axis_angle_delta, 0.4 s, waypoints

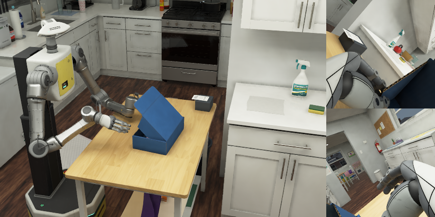R 578 -236 201, 83 39 -39, 49 -85 20, 64, tips 12 11 134, 25 91 136, 6 91 135, -12 92 131. L 715 150 126, 83 -54 -16, -54 -84 0, 0, tips 17 -39 134, 24 -56 135, 6 -56 135, -12 -49 130. Base. Camera 1169 -2017 1245, -18 87 -45, 98 21 0

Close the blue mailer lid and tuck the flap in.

right position: 0.5 -1.5 4.6; rotation: -0.78 0.40 0.48 13.5; gripper: 6.4; thumb: 0.0 0.0 0.0; index: 0.0 0.0 0.0; middle: 0.0 0.0 0.0; ring: 0.0 0.0 0.0
left position: 0.0 -0.1 -0.1; rotation: -0.21 0.29 -0.94 0.5; gripper: 0.0; thumb: 0.1 -1.5 -0.5; index: -0.2 1.1 -0.5; middle: 0.0 0.8 -0.4; ring: 0.0 -0.1 0.0
base: 0.0 0.0 0.0
